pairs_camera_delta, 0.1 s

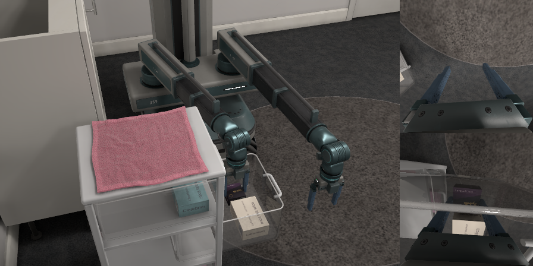R 123 204 1505, 1 77 64, 96 -18 19, 63. L 418 242 1451, 2 76 65, 96 -18 19, 80. Camera 1404, -1 -76 -65

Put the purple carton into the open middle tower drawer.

R: position x=+0 y=+0 z=+0 rotation rx=+0.0 ry=+0.0 rz=+0.0 grip=+15 | L: position x=+0 y=+0 z=+0
